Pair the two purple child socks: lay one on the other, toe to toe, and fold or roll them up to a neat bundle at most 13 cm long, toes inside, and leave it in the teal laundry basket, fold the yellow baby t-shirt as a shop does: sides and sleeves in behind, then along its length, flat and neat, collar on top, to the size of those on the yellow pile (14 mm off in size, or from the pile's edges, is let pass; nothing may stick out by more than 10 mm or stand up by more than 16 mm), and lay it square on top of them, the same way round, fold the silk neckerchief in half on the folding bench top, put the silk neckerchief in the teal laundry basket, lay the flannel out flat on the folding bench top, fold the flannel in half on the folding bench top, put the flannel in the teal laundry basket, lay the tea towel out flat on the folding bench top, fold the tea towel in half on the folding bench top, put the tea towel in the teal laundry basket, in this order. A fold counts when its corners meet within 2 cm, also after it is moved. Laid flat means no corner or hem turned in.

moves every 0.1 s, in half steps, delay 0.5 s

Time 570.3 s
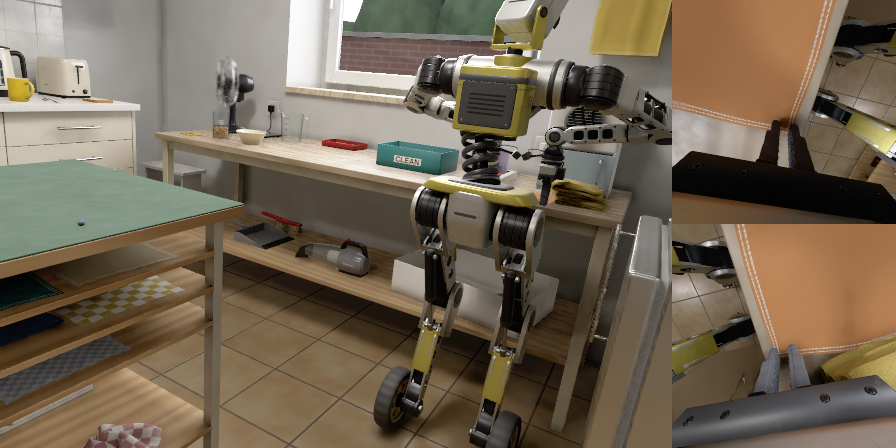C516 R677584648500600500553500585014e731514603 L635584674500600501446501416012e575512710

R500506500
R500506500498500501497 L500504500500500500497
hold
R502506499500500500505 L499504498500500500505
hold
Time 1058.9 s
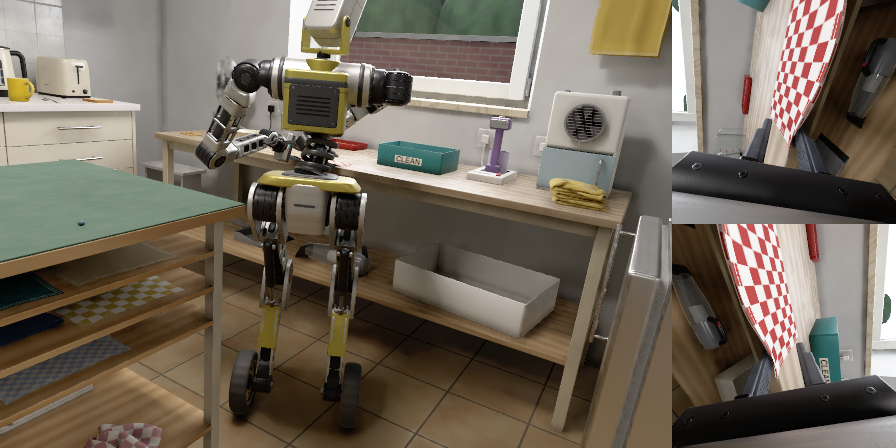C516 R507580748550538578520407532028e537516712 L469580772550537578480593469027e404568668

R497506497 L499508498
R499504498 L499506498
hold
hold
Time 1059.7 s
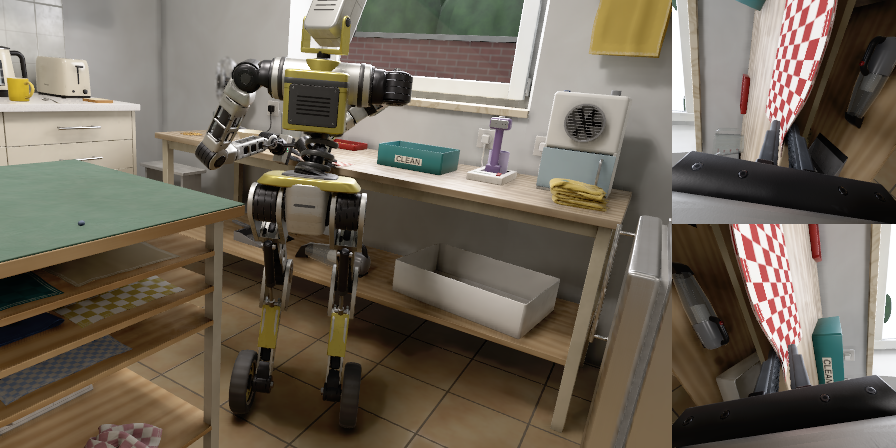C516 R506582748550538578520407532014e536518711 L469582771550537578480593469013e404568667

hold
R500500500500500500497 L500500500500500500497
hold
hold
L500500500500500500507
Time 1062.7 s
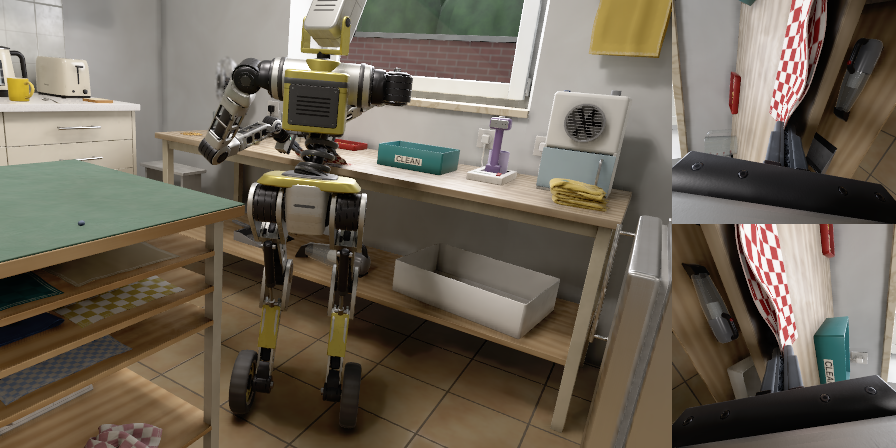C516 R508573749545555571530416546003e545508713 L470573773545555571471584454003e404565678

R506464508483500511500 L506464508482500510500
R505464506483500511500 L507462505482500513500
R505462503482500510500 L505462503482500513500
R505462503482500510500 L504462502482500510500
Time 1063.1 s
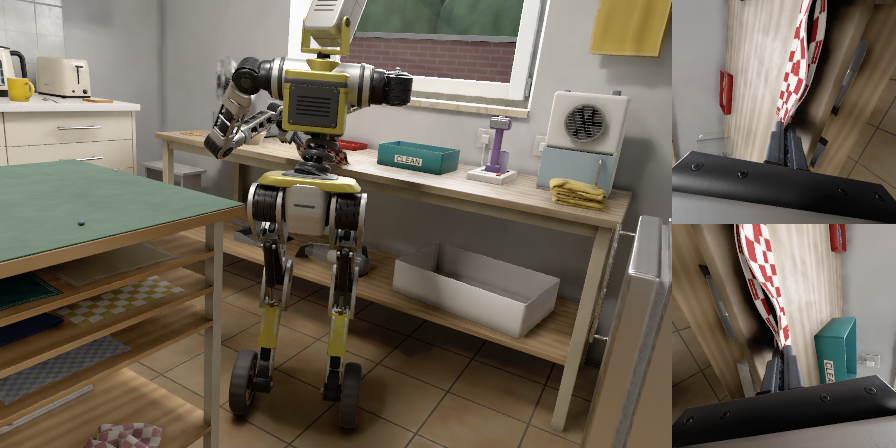C516 R508567751541565564535424555003e552502713 L471567774541565564465576445003e407561688

R504462502483500511500 L504462502482500510500
R506462500483500511500e525476492 L506462500483500511500
R509460498483500511500 L507460499483500511500
R509460498483500511500 L509460498485500510500e516448541
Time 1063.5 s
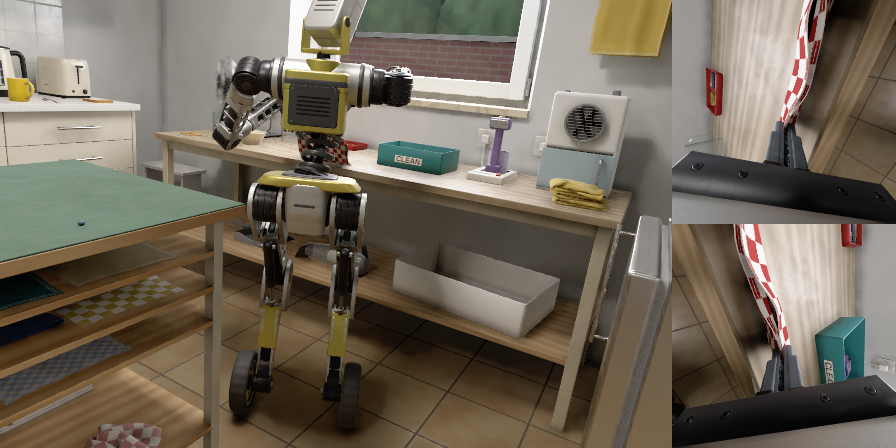C516 R510559752535576555540435564003e559497712 L473559775535576555459565436003e412554699

R509464498484500509500 L509460498485500510500e507442539
R509464498485502507500 L507464496484500509500e506442535
R510466497487500509500 L509466495485500507500e508446528
R512470495487498509500 L511470491488498508500e507450523
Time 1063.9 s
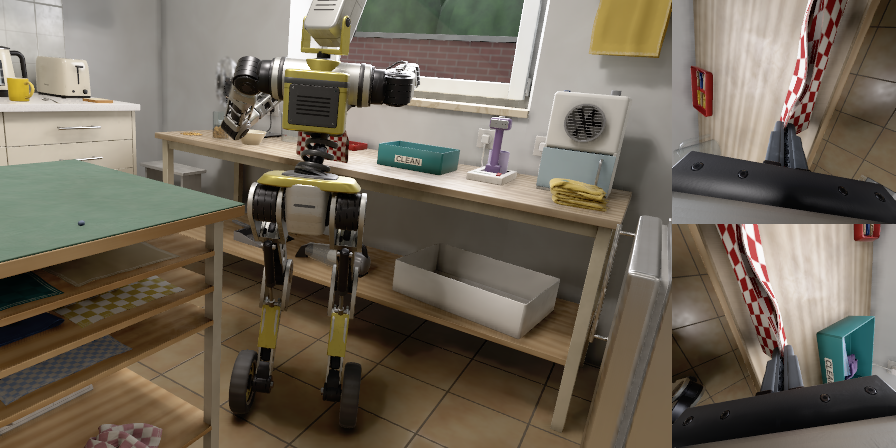C516 R511551752528585545545447571003e565492710 L474551775529585545454553429003e417545708

R512472495487494506500 L510470484487494506500e503454519
R515470496488490505500 L509472477487488506500e503458516
R519470494488484505500 L508470469488484505500e504458515
R522472492487480503500 L510470463487480503500e505462512
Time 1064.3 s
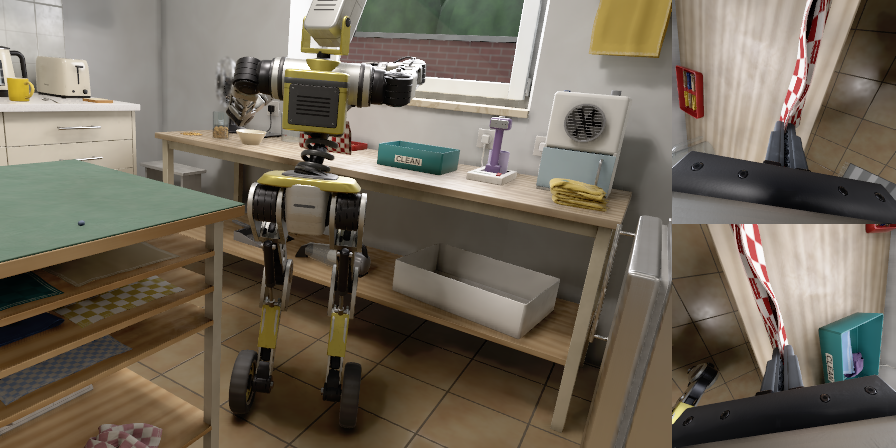C516 R513543751522591535549458577003e569490708 L476543775522591535451542423003e419533715

R521472490487476503500 L509472458487478503500e503462510
R521474490488474505500 L509474455488476505500e505464509
R522474492490474503500 L508474454488474505500e506468508
R519478492490474503500 L508476454490474503500e502468506
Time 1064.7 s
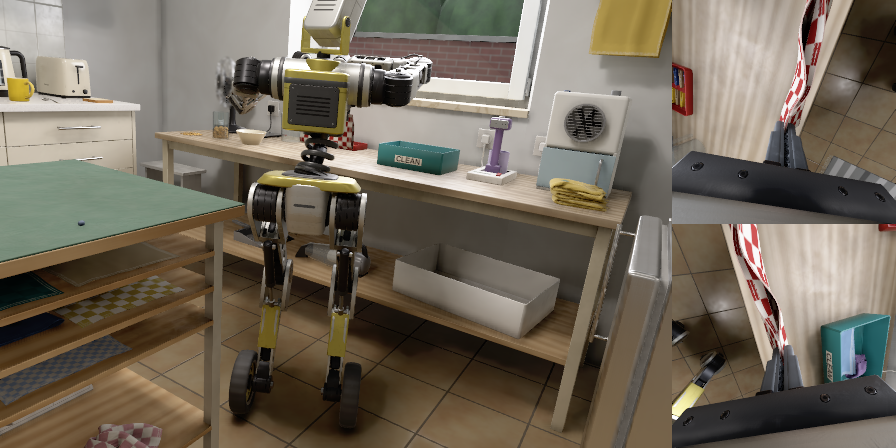C516 R516536750516595528544468584003e574488706 L478536770516595528456532416003e420524719

R518480493493476504500 L508480457491474502500e495464504
R516482494494478502500 L506484464494476502500e495458504
R513486494496482501500 L505486469494482502500e497464503
R510490497496486501500 L502490477496486501500e498476501
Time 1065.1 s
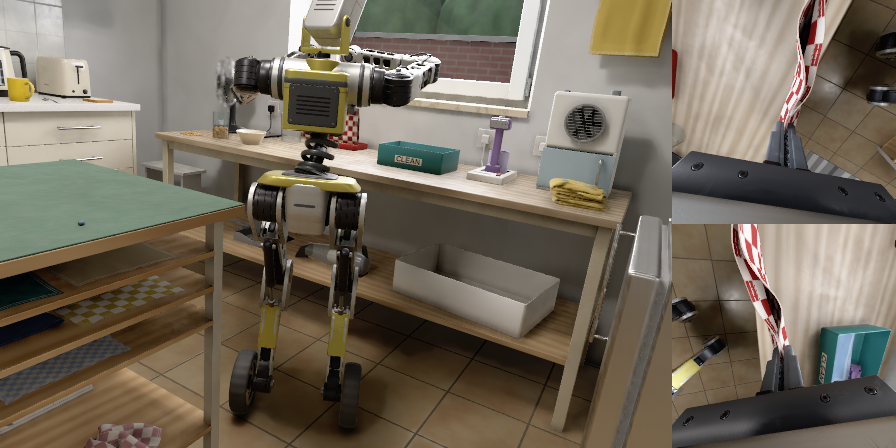C516 R521531748508597522528477593003e580487703 L479531760508597522471523407003e421516721

R506494498498490501500 L501494486498490501500e497488500
L501498492498496501500e500496500
Le500498500
hold
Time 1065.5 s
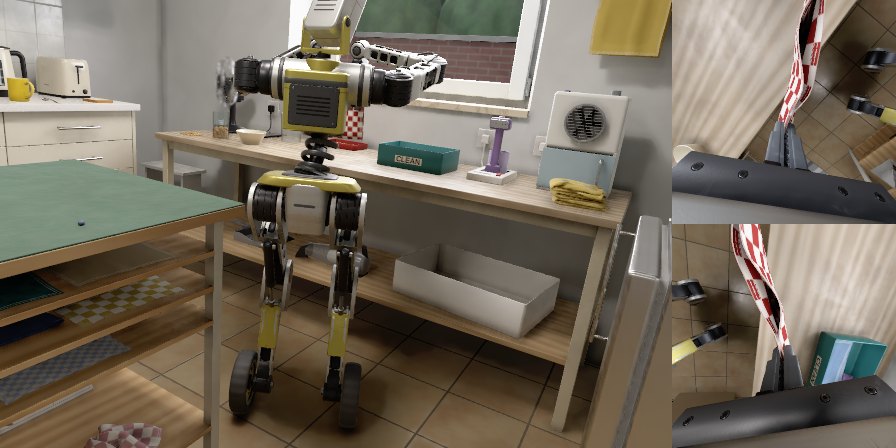C516 R525526747503598518512482598003e584486701 L481526752503598518488518402003e420508722

hold
hold
hold
B501500499
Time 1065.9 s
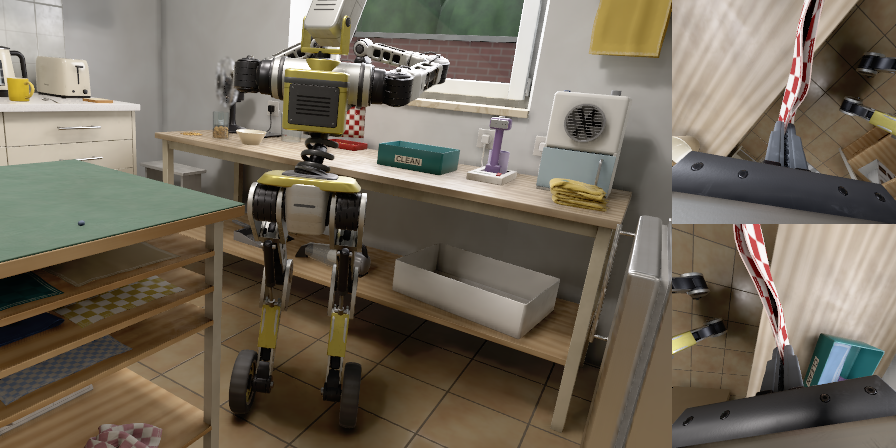C516 R525526746502598518509482598003e585486700 L481526750501599517491517402003e420506722

B501500493
B502500482
R502500499 B502500469
R504500499 L503500500 B503500457
B504500447
R502500499498500501500 L503500500 B505500438
B506499431
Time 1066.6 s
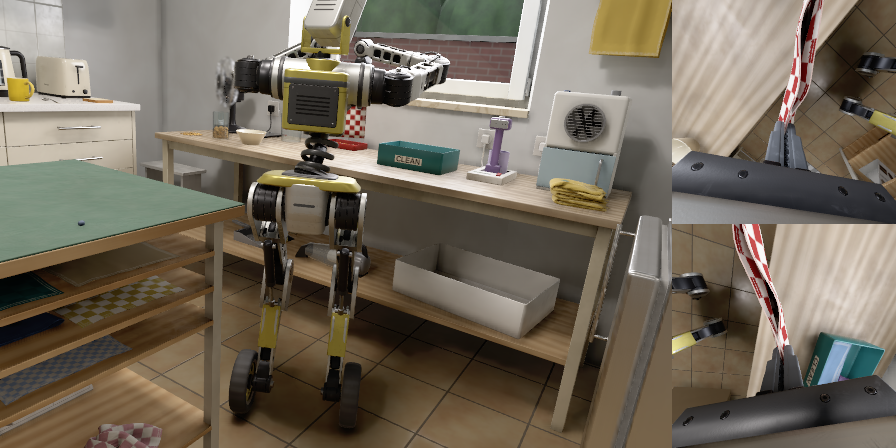C516 R529526746503598518513482598003e586486699 L485526751502599517487517402003e422506724

B506499426
B506500424
R502500499 B506500424
L500498500 B506500426
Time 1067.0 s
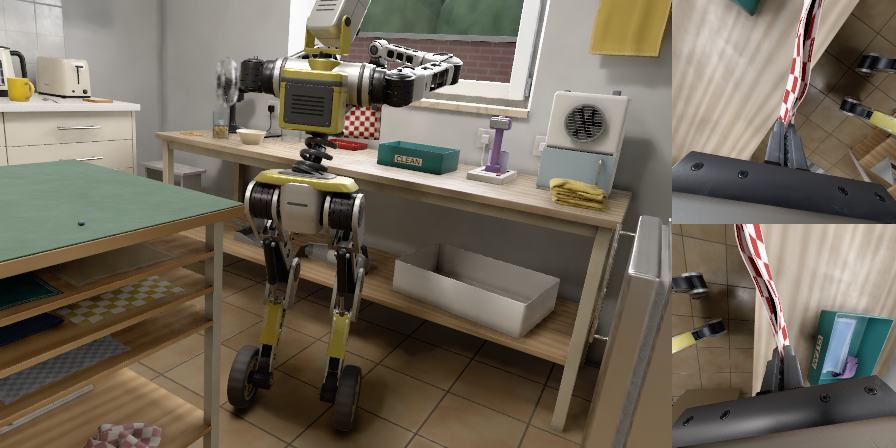C516 R545526740505598517526483595003e596486684 L503526752504599516474517405003e437506735

B506499431
B505499438
R498498501 B504500446
L498500501 B503500456
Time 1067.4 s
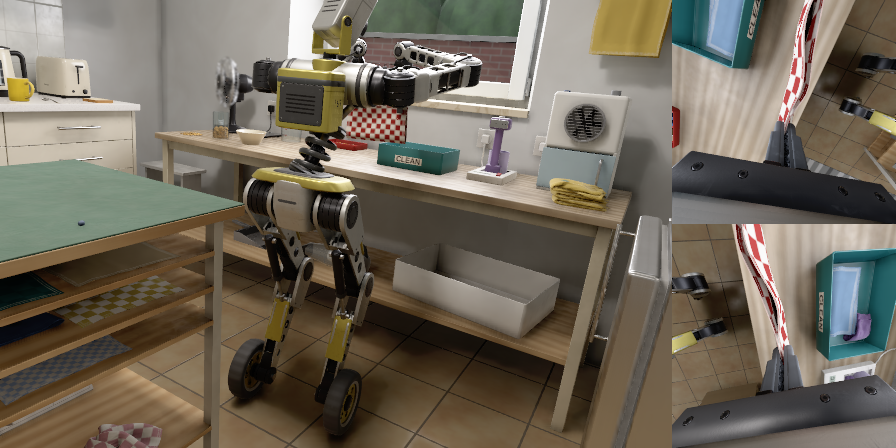C516 R572526726508599515549483585003e606487662 L533526748508599515451517415003e463506746

B502500469
R498500501 L498500501 B501500482
L497500500 B503500495
R497500503 L496500501 B512500509
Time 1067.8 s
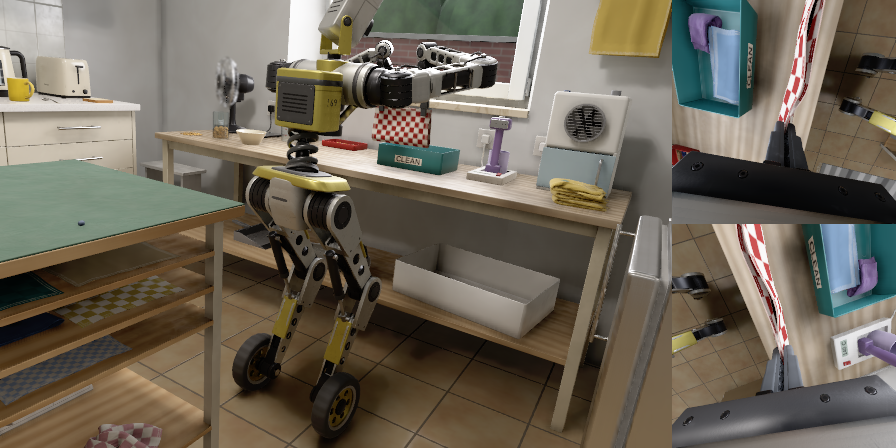C516 R588526711511599513564483575003e610487641 L554526740511599513436517425003e486506752

B527501523
B542501534
R502504506 B551502541
L500502503 B553502542
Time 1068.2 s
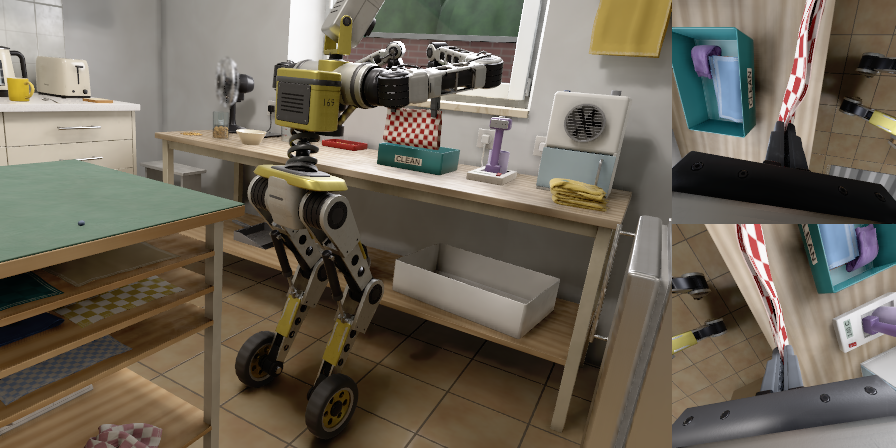C516 R591526707511599513567483572003e610487635 L559526737512598513433517428003e493506753

B549502539
B538501530
B522500518
R500496494502500499500 L500498494
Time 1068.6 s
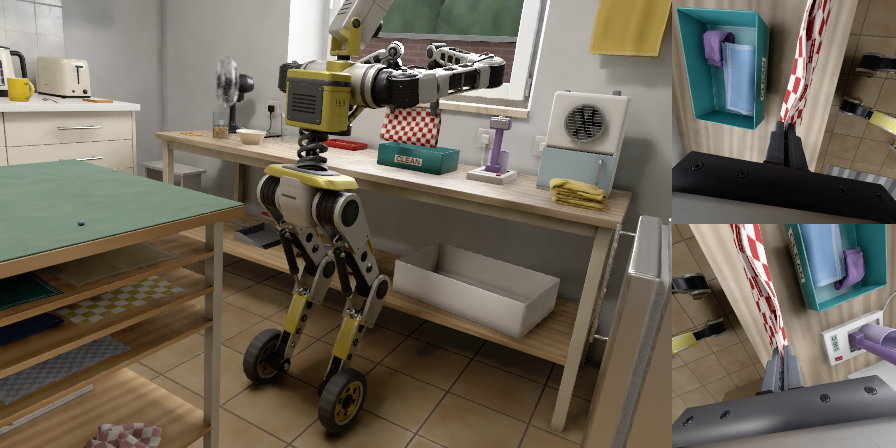C516 R595526728510599514560483578003e620487658 L560526755510599514440517422003e493506764

L500496494
hold
hold
hold
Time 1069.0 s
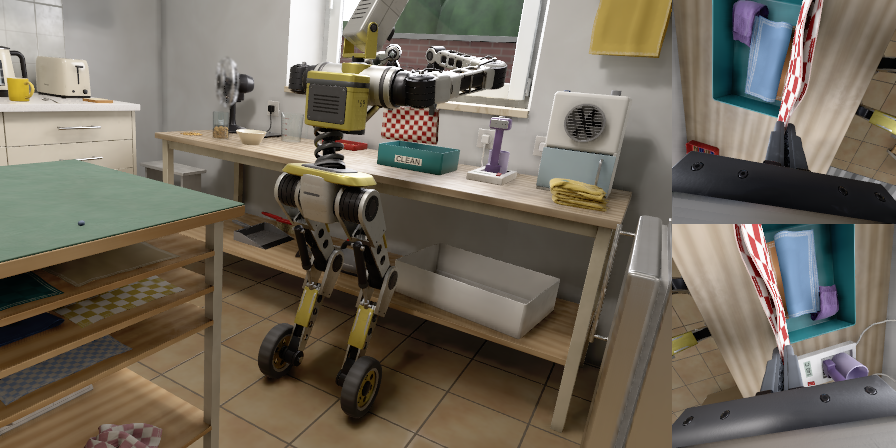C516 R597526751509599514553484583003e629487683 L559526775509599514447517417003e492506777

hold
hold
hold
hold
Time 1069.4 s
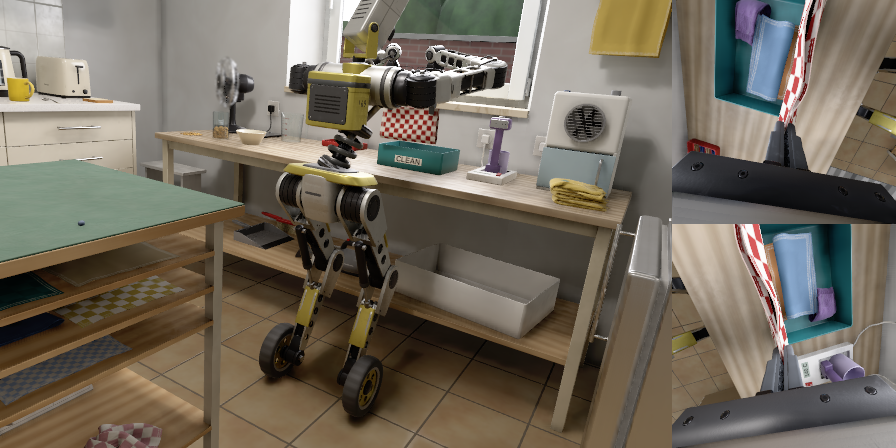C516 R597526750509598515553483583003e629486682 L559526774509599515447517417003e492506776

hold
hold
hold
hold
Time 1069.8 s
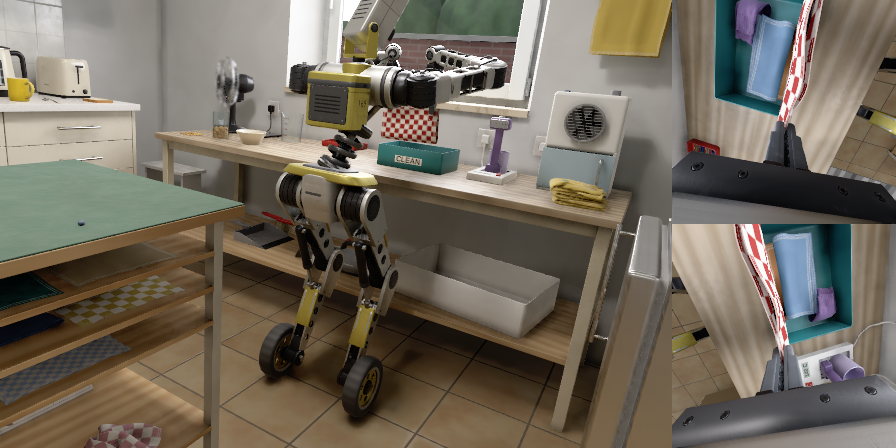C516 R597526750509598515553483583003e629486682 L559526774509599515447517417003e492506776

hold
hold
hold
R509500511 L509500511e498486501
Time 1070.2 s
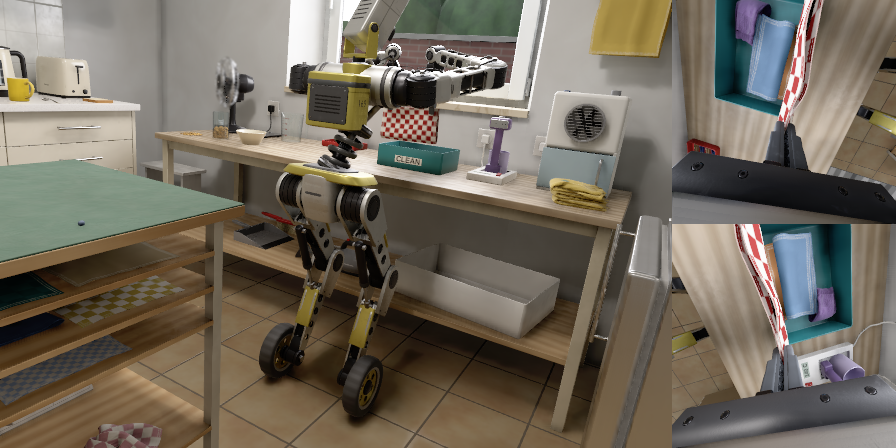C516 R597526750509598515553483583003e629486682 L559526774509599515447517417003e492506776

R517500523502500499500 L518500521502500499500e501476502
R524500532e495498507 L524500532e503470500
R527500538503500497500e492502515 L530500538503500497500e505466496
R532502544e489506518 L532502544e509464495
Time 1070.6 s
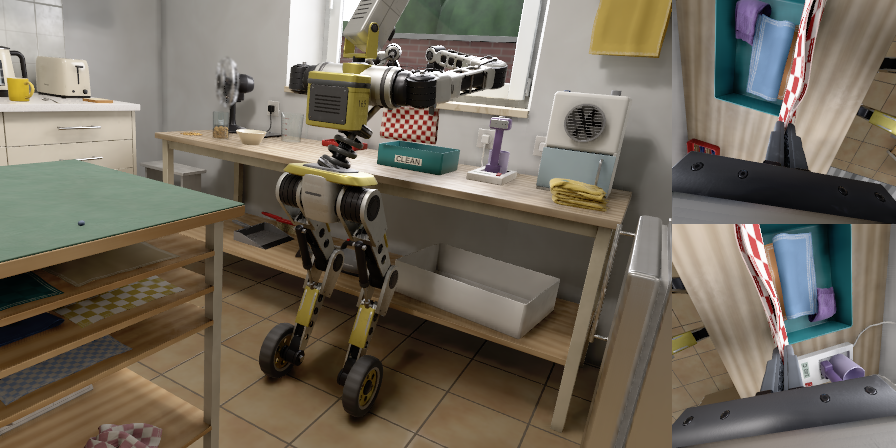C516 R597526750509598515553483583003e629486682 L559526774509599515447517417003e492506776

R534502547503500497500 L534502547503500497500e518470493
R534500547504498499500 L534500547505498496500
R533500545504498499500 L533500545
R529502544503500497500 L532502544503500497500
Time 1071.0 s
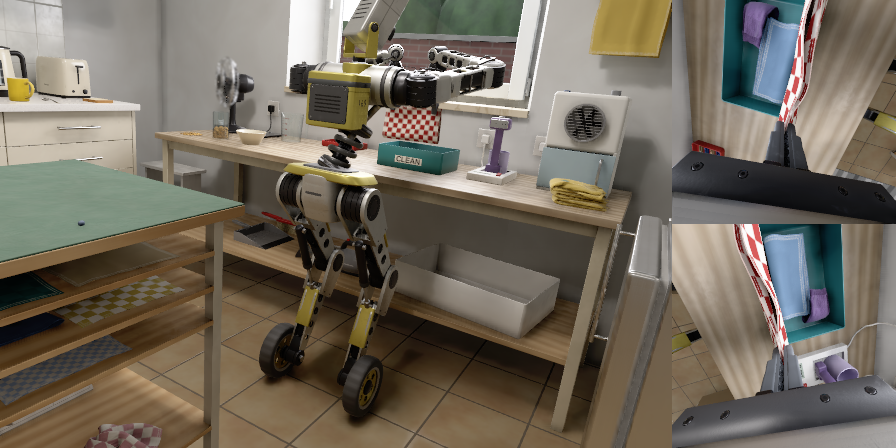C516 R603526757510598516553481583003e627487684 L565526781510598516447519417003e493500776

R526504540503500497500 L529502541504500499500
R525504539503500497500 L525504539504500499500
R524504535503500497500 L523504536503500497500
R521506534503500497500 L521506534
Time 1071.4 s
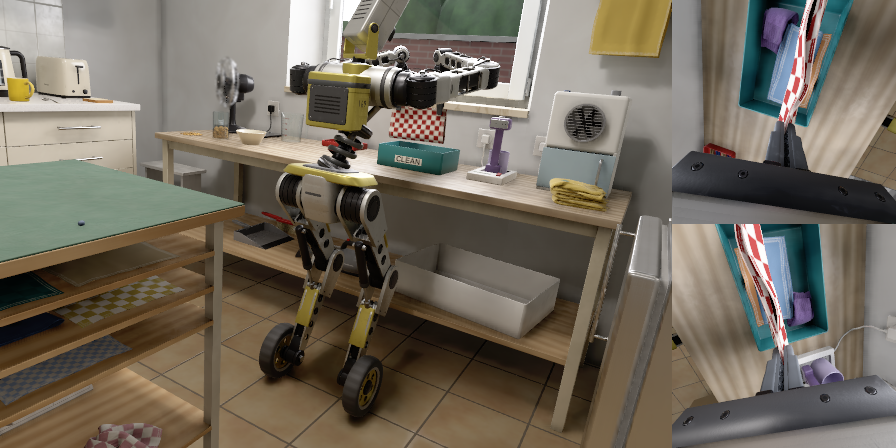C516 R609526766511598518552479583003e624488689 L572526790511598517448521417003e497496774

R523508536 L521508534503500497500
R521510534503500497500 L523512533
R520514533 L520514533
R517516530 L517514530502500499500
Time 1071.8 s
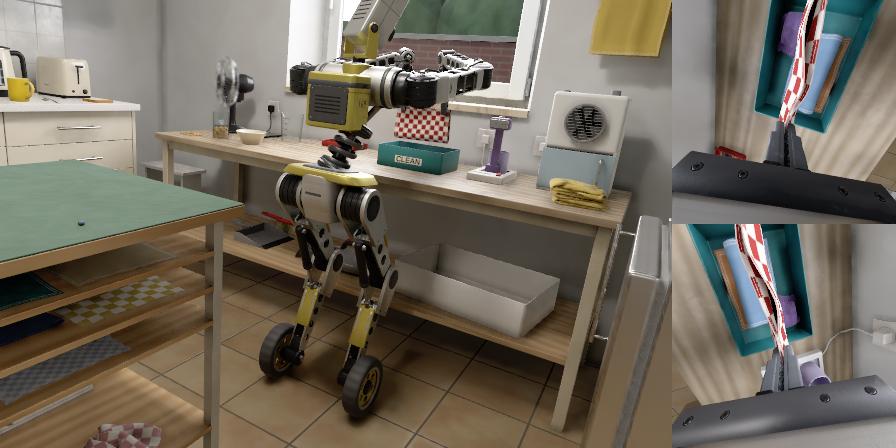C516 R615527774512597519552477582003e620489694 L577527798512597519448523418003e504495772

R515516524502500499500 L516514525504500499500
R511514517 L511516517
R508516512503500500500 L509518511
R504522507 L504522507
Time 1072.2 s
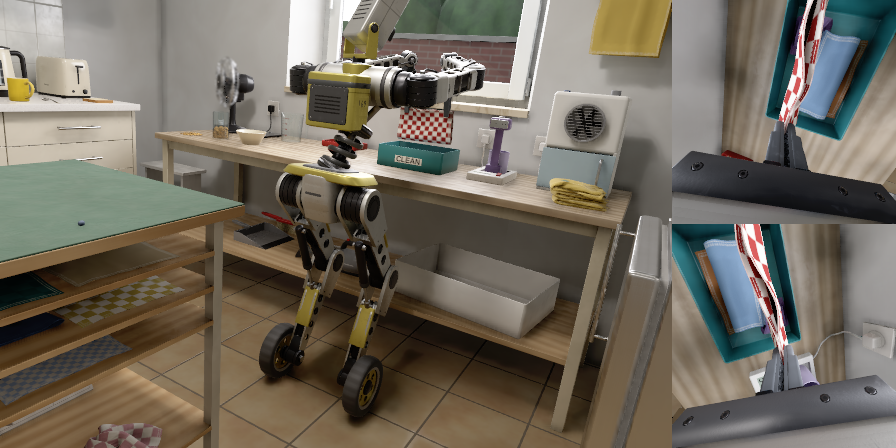C516 R619529782513597521552475582003e615490700 L582530805513597520448524418003e510494768

R501526504 L503526503
R501528502 L501530502
R501532502e504508499 L501532502
R501534502 L501532502
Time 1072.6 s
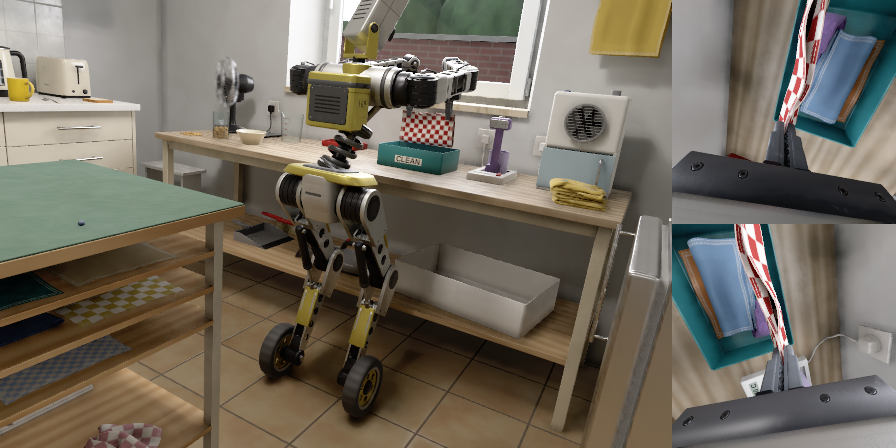C516 R622533786514597522552474582003e611492703 L585534810513597522448526419003e514495766

R500530500 L498532501
R497528497 L497530497
R498528494 L496528495
R495526491 L495524491
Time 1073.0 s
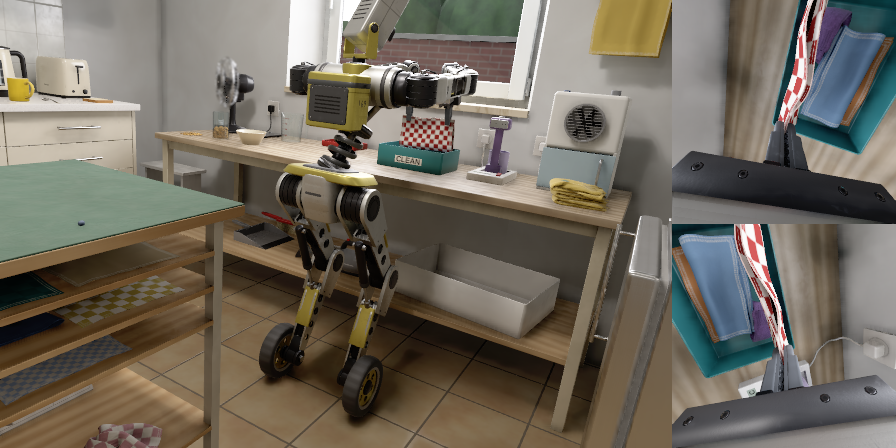C516 R622539787514597522552474582003e612495703 L585539810514597522448526419003e514498766

R492524488 L492524488
R491524487 L490524485e478524511
R491526484 L490524485
R490526482 L489526483
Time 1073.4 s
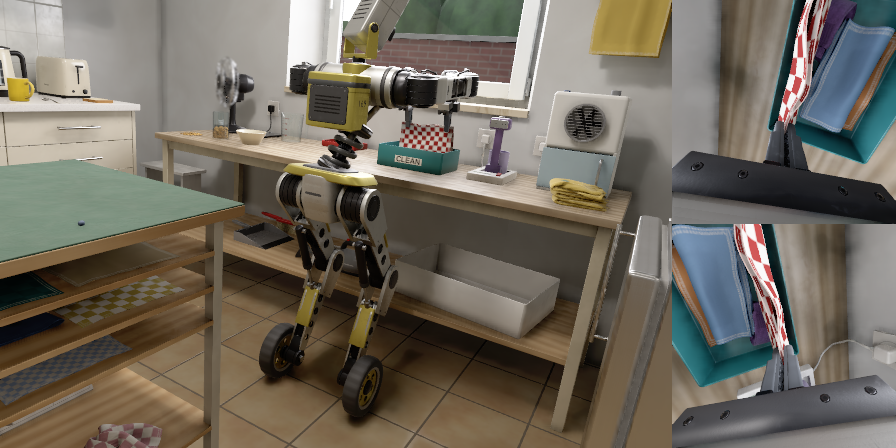C516 R622546786514597522552474582003e614498702 L585546810513597522448526419003e512502768

R487524482 L489524481
R486524480 L488526479497500500500
R488524479498500501500 L488524479
R488524479 L488524479498500501500
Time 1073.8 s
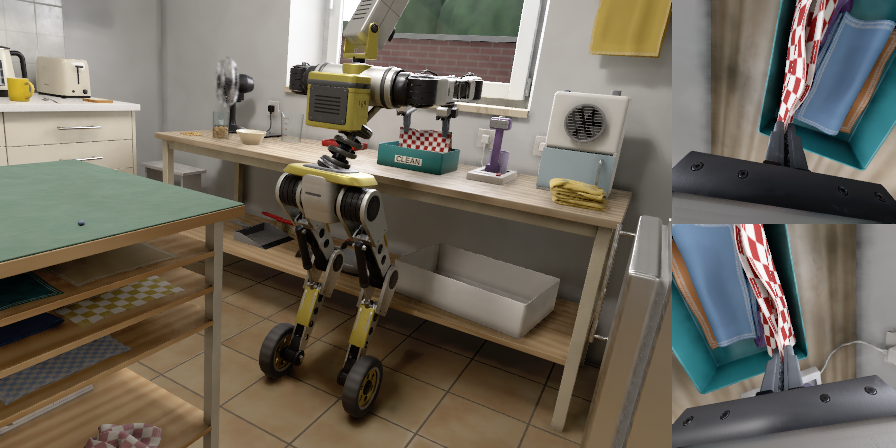C516 R620552783514597522552474582003e617500699 L583552806514597522448526419003e508507770

R486524478496500501500 L486524478498500501500
R486524478e511502488 L486524478497500503500
R486524478497500503500 L485524479
R485524476497500503500 L486524478497500503500
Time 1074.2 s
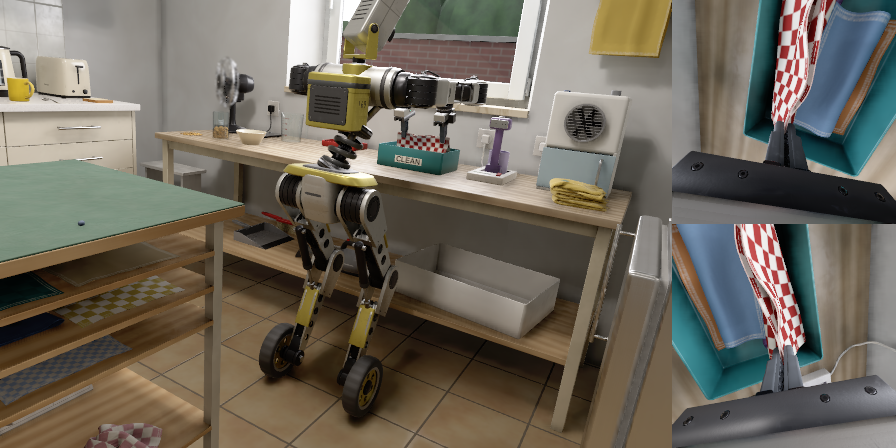C516 R617556779513597522552475582003e621503696 L580556802514597521448525418003e503510772

R485526476497500503500 L485524476494500502500
R486522478495500504500 L486524478494500502500
R488520479494500502500 L486522480495500504500
R488522479493500504500 L488522479495500504500
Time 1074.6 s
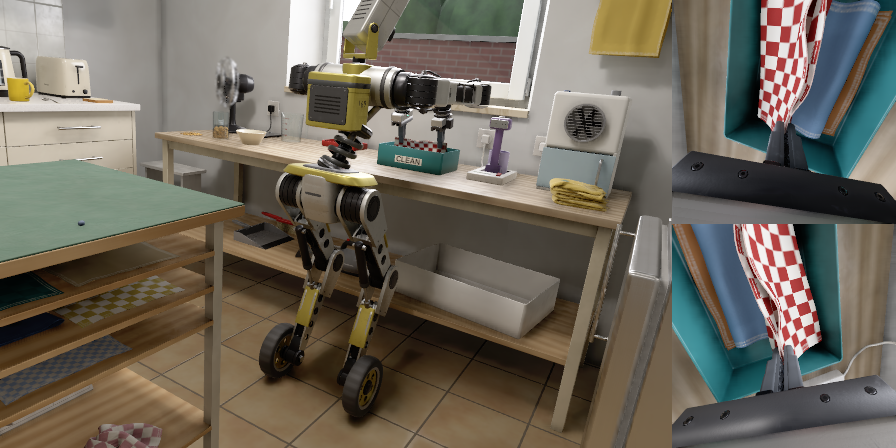C516 R614561774513597520552477582003e623504693 L577562798512597520448523418003e500513773

R488522479493500504500 L486522478493500504500
R488520479494500505500 L488520479491498505500
R487520482492498506500 L489518481491498505500
R490516485493498504500 L491516484494500505500
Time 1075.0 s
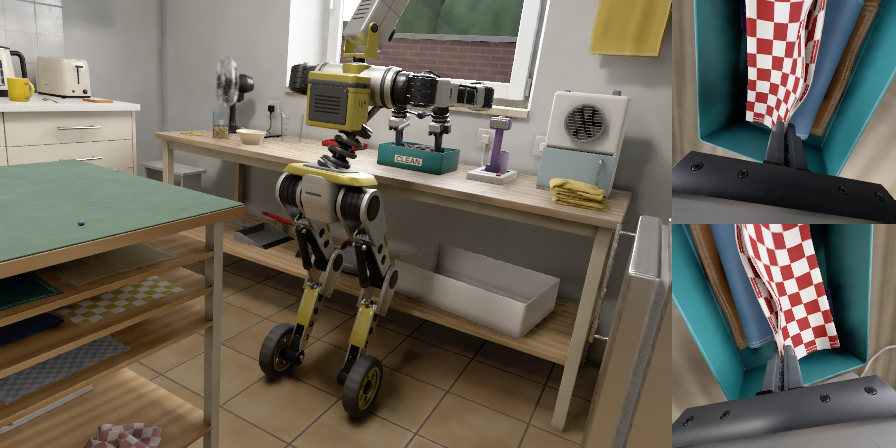C516 R611566769510598516553481583003e625506691 L574567793510598516447519417003e497516774

R494510490494500502500 L492510491495500504500
R496504495 L496504495
hold
hold
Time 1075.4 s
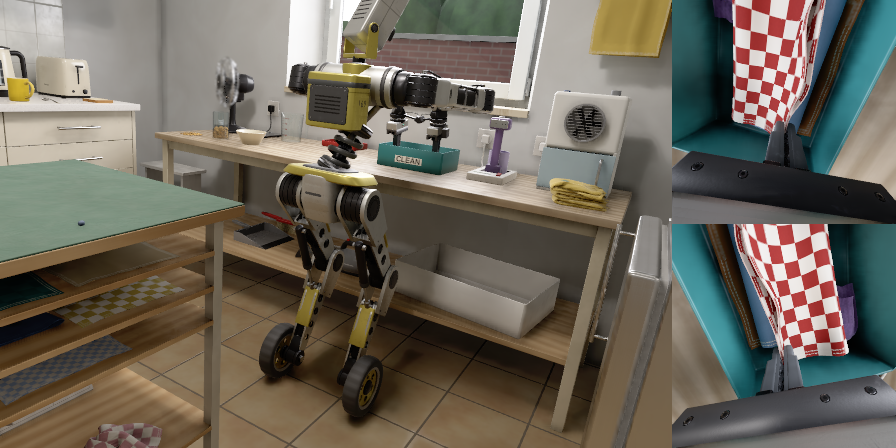C516 R609571765507599511553487584003e625509690 L571571788507599511447513416003e496519774

hold
hold
hold
R499500498
hold
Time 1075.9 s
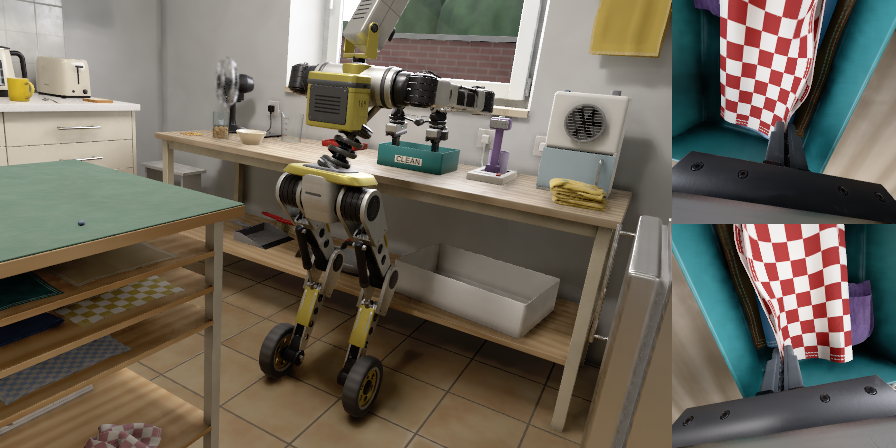C516 R608572764506599509553490584003e625510690 L570573787505599509447510416003e496519773

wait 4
R499506498 L500504497
R496510498502500499500 L500510494502500499500
R496512498 L500512494
R496510498502500499510 L499510496502500499510
R499506498502500499507 L500506497502500499507
hold
